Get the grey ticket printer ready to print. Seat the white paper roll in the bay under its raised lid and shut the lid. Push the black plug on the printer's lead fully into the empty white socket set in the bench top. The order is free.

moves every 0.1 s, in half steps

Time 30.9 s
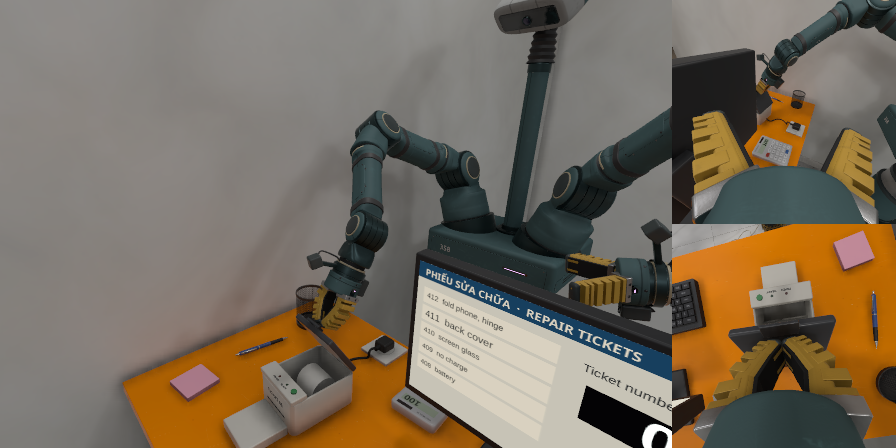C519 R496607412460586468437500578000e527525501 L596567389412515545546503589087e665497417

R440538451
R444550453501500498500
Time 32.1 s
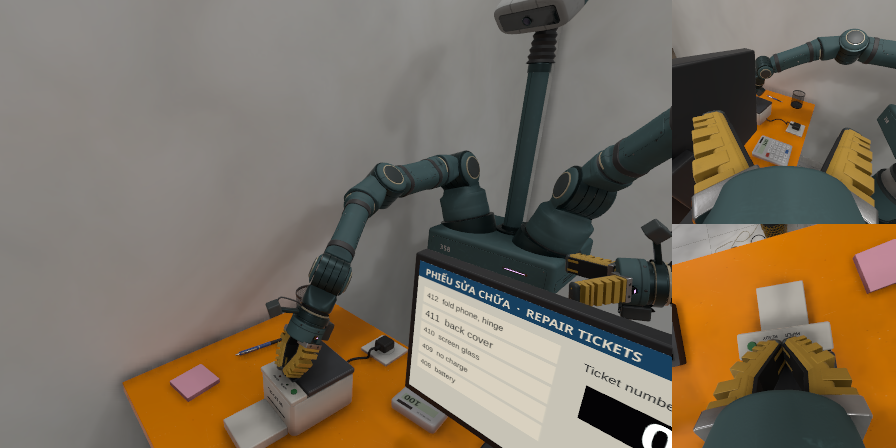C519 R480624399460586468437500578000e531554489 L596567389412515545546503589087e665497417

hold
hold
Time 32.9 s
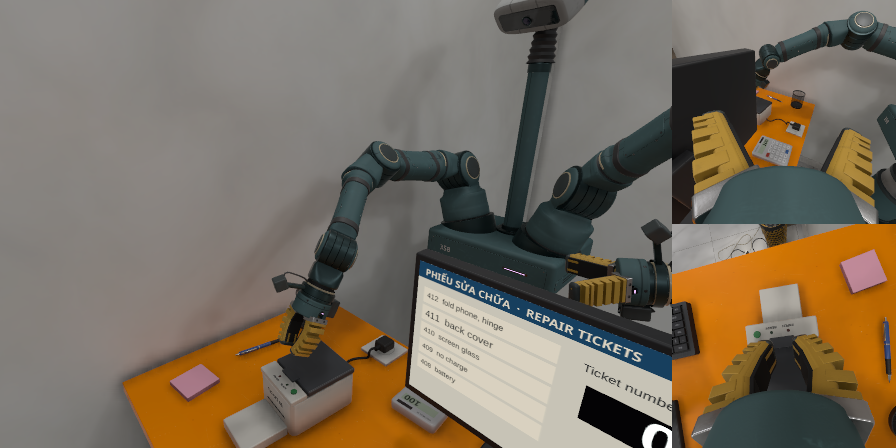C519 R484611405460586467437500578033e526539496 L596567389412515545546503589087e665497417

R535436558501500498540
R529450548501500498540
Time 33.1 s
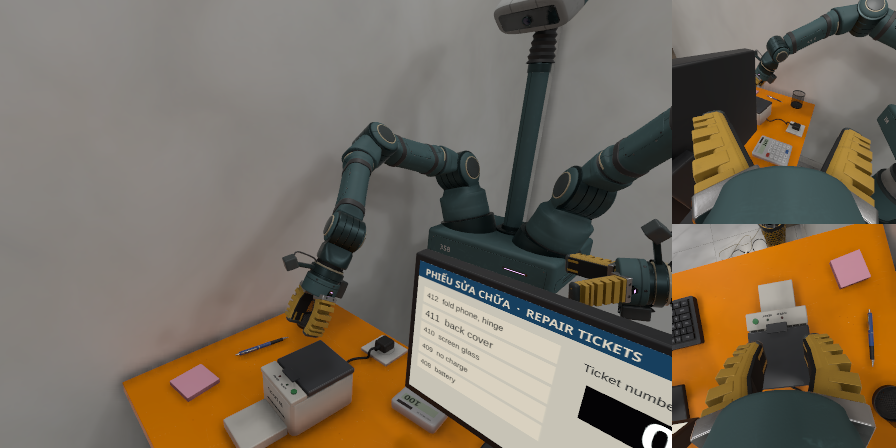C519 R488604411460586467437500578042e525528502 L596567389412515545546503589087e665497417

R520468534503500499540
R511486517502500501535
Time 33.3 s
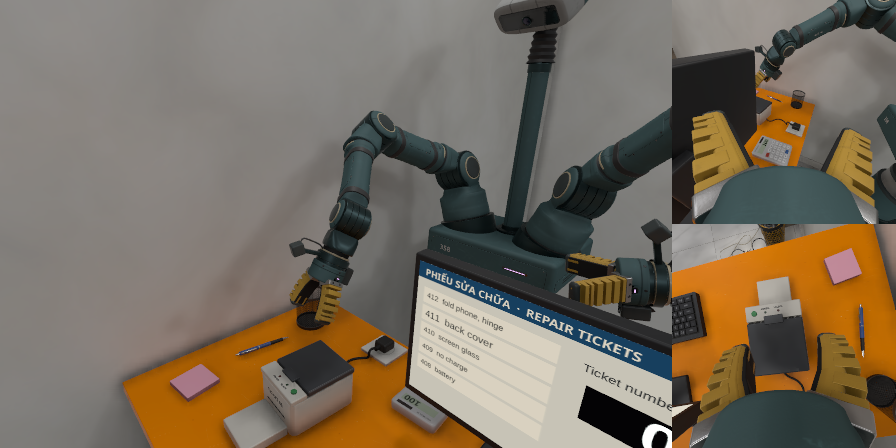C519 R490600415460586468437500578076e525523506 L596567389412515545546503589087e665497417

R503496506
hold
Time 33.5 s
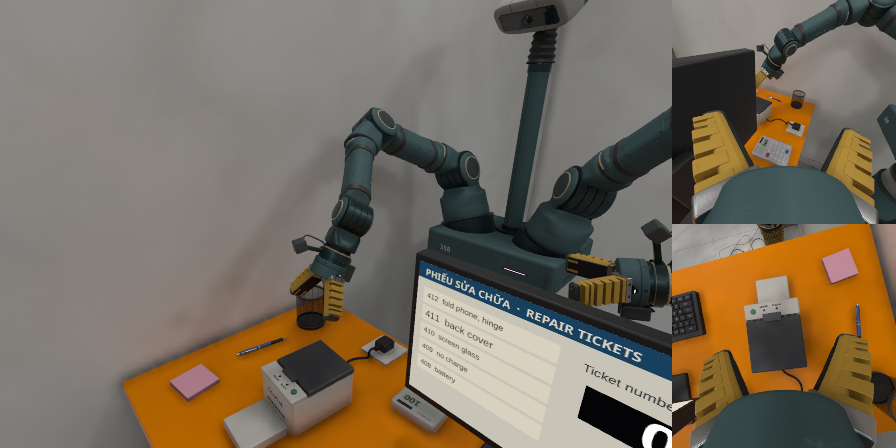C519 R490599416460586468437500578083e525521506 L596567389412515545546503589087e665497417

hold
hold
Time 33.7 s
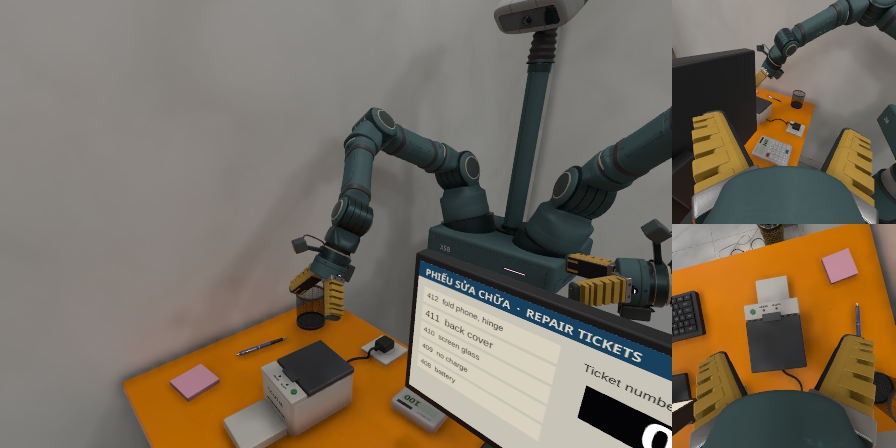C519 R490599416460586468437500578086e525521506 L596567389412515545546503589087e665497417

hold
hold
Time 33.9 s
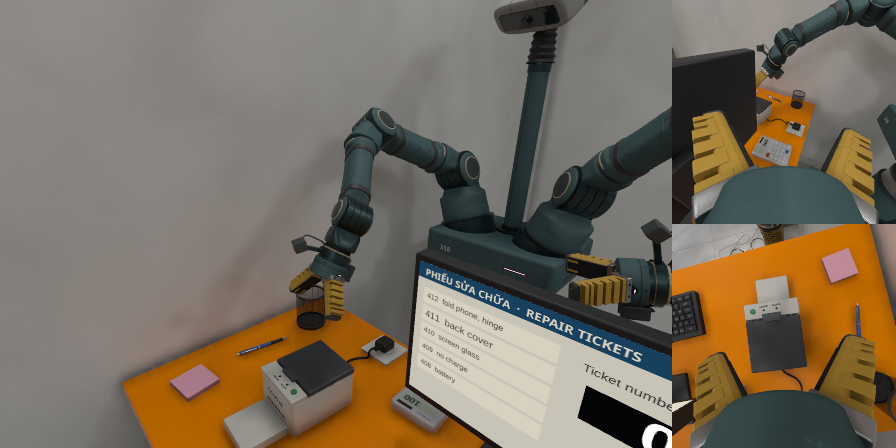C519 R490599416460586468437500578087e525521506 L596567389412515545546503589087e665497417

hold
hold
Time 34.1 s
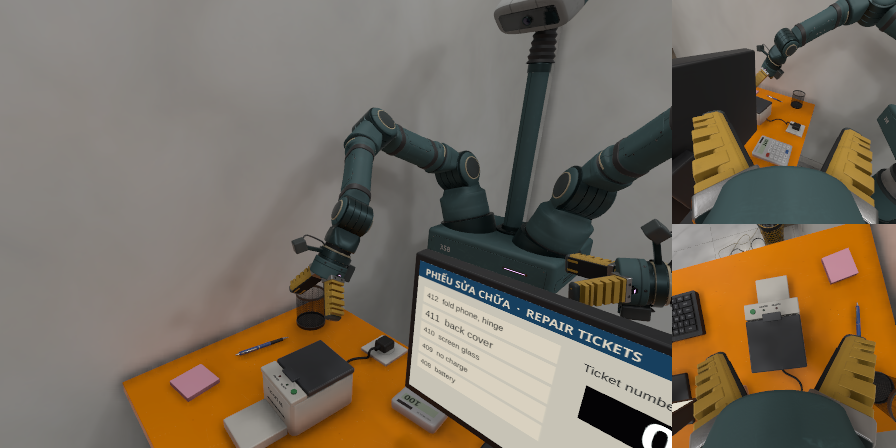C519 R490599416460586468437500578087e525522506 L596567389412515545546503589087e665497417

hold
hold
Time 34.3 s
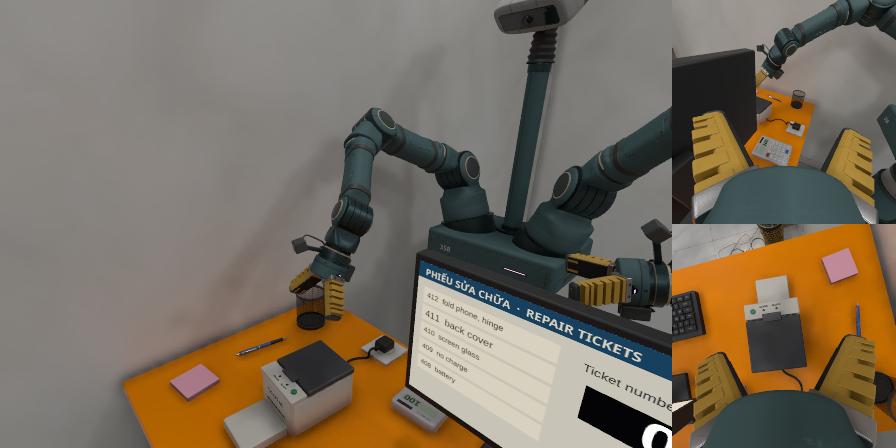C519 R490599416460586468437500578087e525522506 L596567389412515545546503589087e665497417

hold
hold
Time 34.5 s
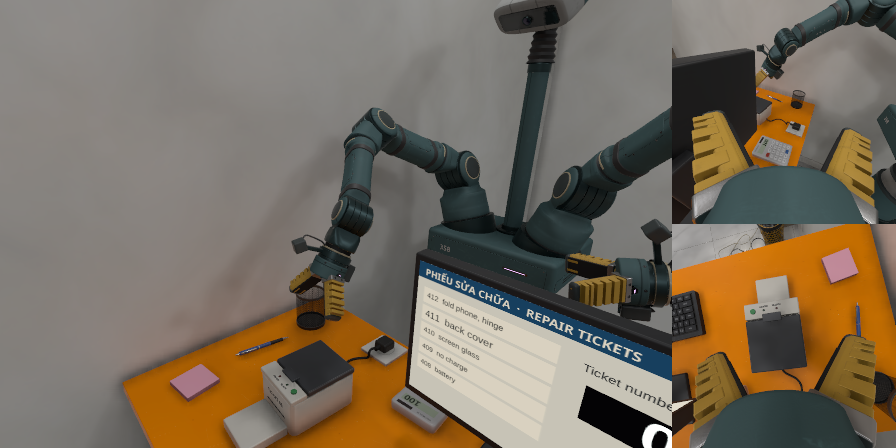C519 R490599416460586468437500578087e525522506 L596567389412515545546503589087e665497417

done
